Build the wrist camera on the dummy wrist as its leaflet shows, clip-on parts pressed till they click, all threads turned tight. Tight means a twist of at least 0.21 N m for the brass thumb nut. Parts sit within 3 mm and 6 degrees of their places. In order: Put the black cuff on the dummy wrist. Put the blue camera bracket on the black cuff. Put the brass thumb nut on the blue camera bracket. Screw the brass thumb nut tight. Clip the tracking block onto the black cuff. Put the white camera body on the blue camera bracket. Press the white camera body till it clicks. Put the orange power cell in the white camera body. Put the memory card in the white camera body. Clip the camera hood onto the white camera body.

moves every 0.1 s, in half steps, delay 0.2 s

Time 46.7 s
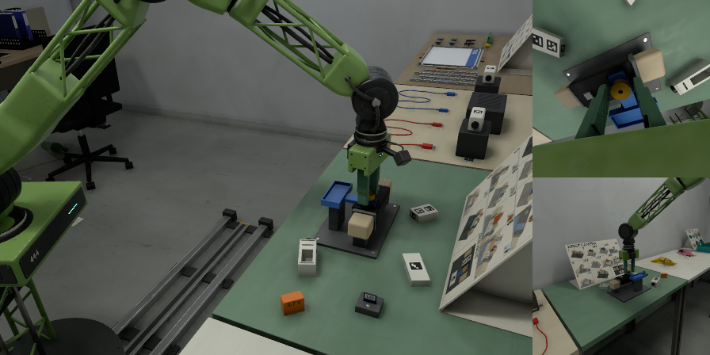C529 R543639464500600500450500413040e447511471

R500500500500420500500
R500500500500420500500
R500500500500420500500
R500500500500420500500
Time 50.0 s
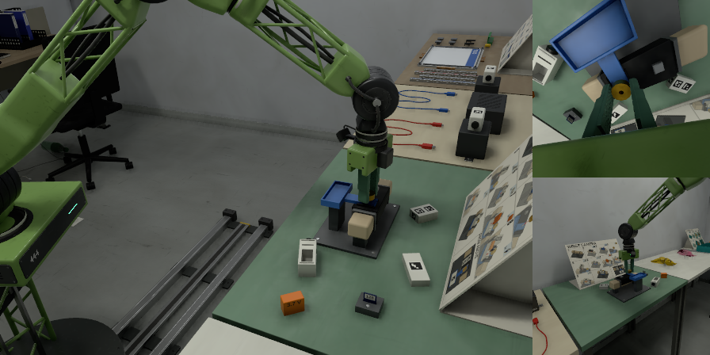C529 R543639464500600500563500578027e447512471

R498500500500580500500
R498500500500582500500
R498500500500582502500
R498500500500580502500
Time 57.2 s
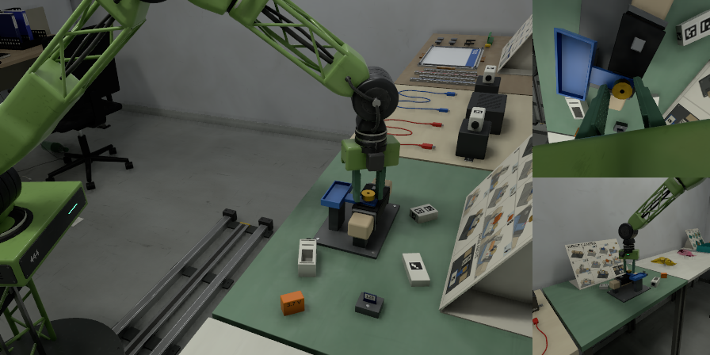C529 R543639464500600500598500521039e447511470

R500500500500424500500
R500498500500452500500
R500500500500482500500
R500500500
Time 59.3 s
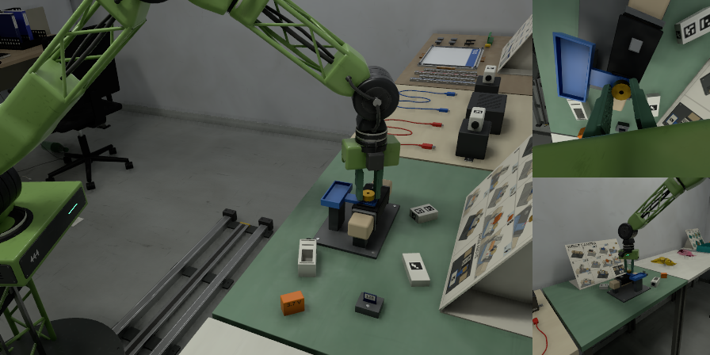C529 R543639465500600500600500502027e447512471

R498500498498580502500
R498500498500580502500
R498500498500580502500
R496500499498580502500
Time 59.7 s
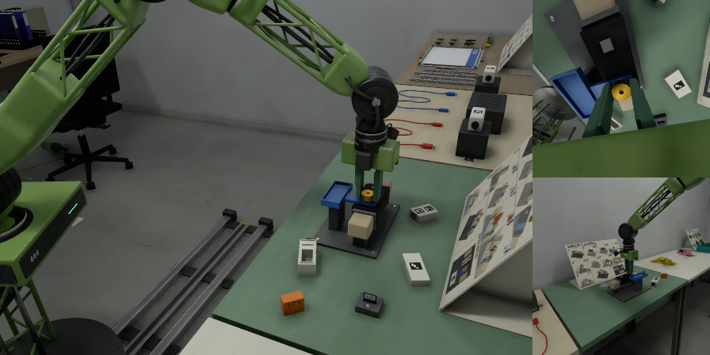C529 R543639465501600500583500444027e447512471

R496500499498580502500
R496500499500580502500
R496500499500580502500
R496500499500580502500
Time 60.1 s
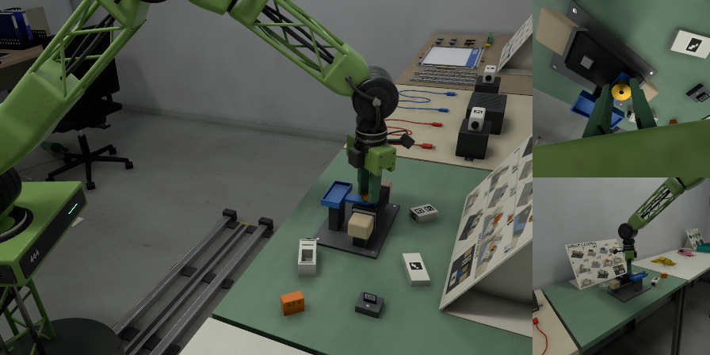C529 R544639464501600500535500406027e447512471

R496500499500580502500
R496500501500580502500
R496500501500580502500
R496500501498580502500
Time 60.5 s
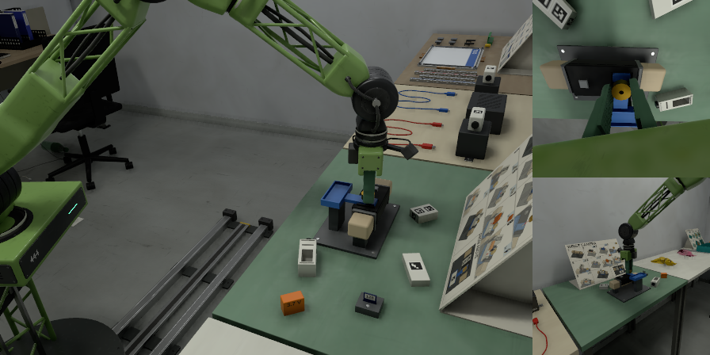C529 R544639464501600500475501403027e447511470

R496500501498580502500
R496500501500580502500
R496500501500580502500
R496500501500580502500
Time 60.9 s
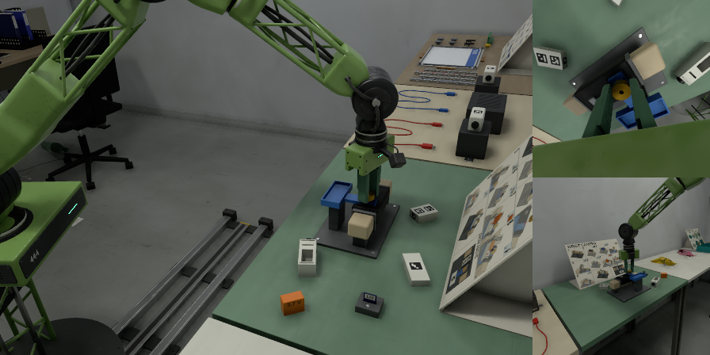C529 R544639464501600500424501435027e447511470

R496500501500580502500
R498500500500578502500
R498500502500578502500
R498500502500580502500
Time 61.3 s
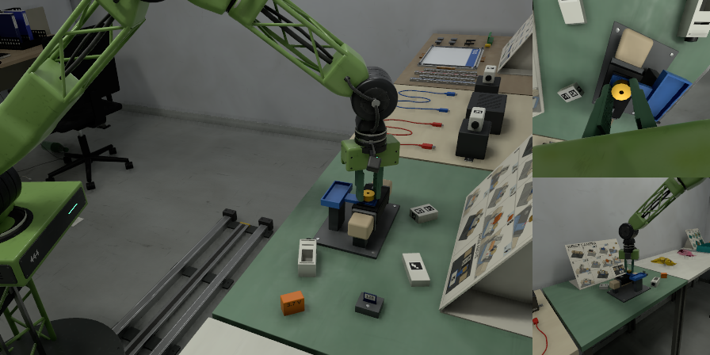C529 R543639464501600500400501491027e447511470

R498500500500580502500
R498500500500580502500
R498500500500580502500
R498500502500580500500
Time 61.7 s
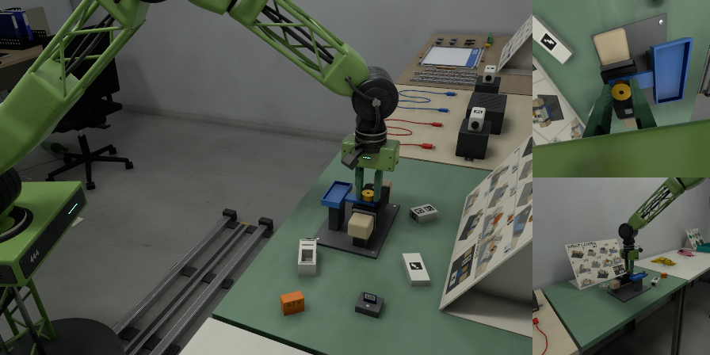C529 R543639464500600500413500549027e447512470

R498500500500580500500
R498498500500576502512
R498498500500550502500
hold
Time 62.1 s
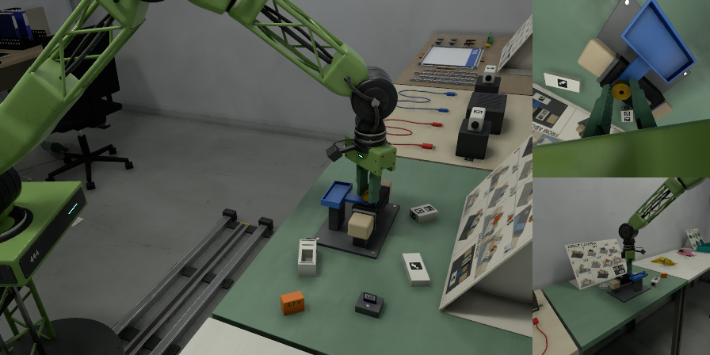C529 R543639464501600500457501591027e447511471

hold
hold
R500500500500500500500
hold
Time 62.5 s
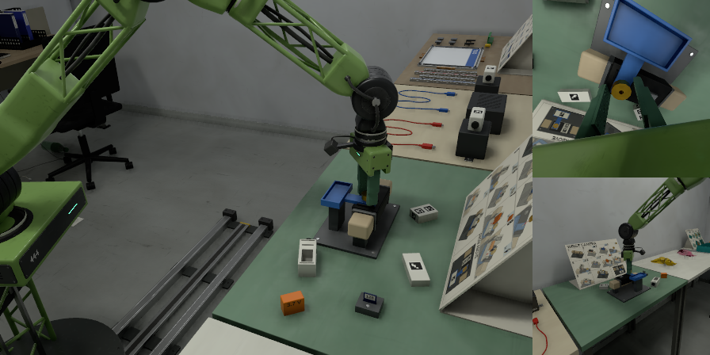C529 R543638464500600500479500598039e447511471

hold
R500500500500466500500
R500500500500432500500
R500500500500420500500
R500500500500420500500
R500500500500420500500
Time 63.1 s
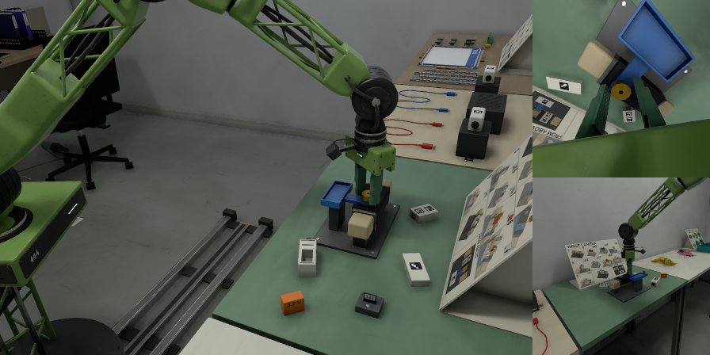C529 R543638464500600500448500585039e447511471

R500500500500420500500
R500500500500420500500
R500500500500420500500
R500500500500420500500
